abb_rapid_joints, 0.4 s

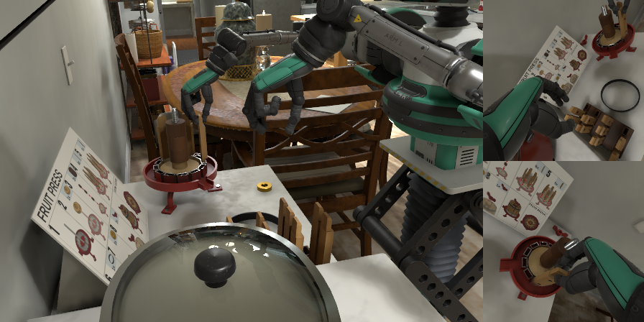R joints 90 72 -83 110 65 -67 45, 527 -305 228, 0 1 -100, 100 -6 0, 5, tips 16 33 125, 25 52 126, 7 54 126, -10 43 56, -22 42 51. L joints 96 57 -68 121 82 -79 35, 437 115 338, 0 0 -100, -87 50 0, 33, tips 15 -23 124, 23 -71 126, 6 -71 125, -10 -40 66, -22 -39 59. Torso joints 318. Base. Camera 649 781 591, -20 -89 -42, -97 23 -3
T_ROB_R: MoveAbsJ [90.3,72.0,-82.9,109.6,65.3,-66.7,45.4], vmax, fine, tool0;
T_ROB_R: g_MoveTo 4.7;
T_ROB_R: Set_thumb [15.6,33.5,124.6];
T_ROB_R: Set_index [24.8,52.1,125.7];
T_ROB_R: Set_middle [6.8,54.1,125.6];
T_ROB_R: Set_ring [-10.0,43.3,55.6];
T_ROB_R: Set_little [-22.1,42.0,50.8];
T_ROB_L: MoveAbsJ [95.7,56.9,-68.4,121.1,82.5,-79.2,35.1], vmax, fine, tool0;
T_ROB_L: g_MoveTo 33.3;
T_ROB_L: Set_thumb [15.1,-22.5,124.3];
T_ROB_L: Set_index [23.4,-70.9,125.6];
T_ROB_L: Set_middle [6.2,-70.8,125.4];
T_ROB_L: Set_ring [-9.8,-40.1,65.7];
T_ROB_L: Set_little [-21.7,-39.2,59.2];
Set_torso [317.6];
Set_base [0.0,0.0,0.0];

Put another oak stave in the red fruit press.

T_ROB_R: MoveAbsJ [89.0,71.4,-83.4,108.7,64.7,-65.8,45.5], vmax, fine, tool0;
T_ROB_R: g_MoveTo 0.0;
T_ROB_R: Set_thumb [19.7,55.5,116.5];
T_ROB_R: Set_index [20.3,38.2,119.7];
T_ROB_R: Set_middle [5.8,46.3,121.9];
T_ROB_R: Set_ring [-10.2,43.5,55.4];
T_ROB_R: Set_little [-21.7,42.0,50.7];
T_ROB_L: MoveAbsJ [95.6,56.9,-68.5,121.0,82.5,-79.2,35.1], vmax, fine, tool0;
T_ROB_L: g_MoveTo 33.7;
T_ROB_L: Set_thumb [15.2,-22.5,124.3];
T_ROB_L: Set_ring [-9.9,-40.0,65.3];
T_ROB_L: Set_little [-21.5,-39.1,59.3];
Set_base [0.0,-0.1,0.0];
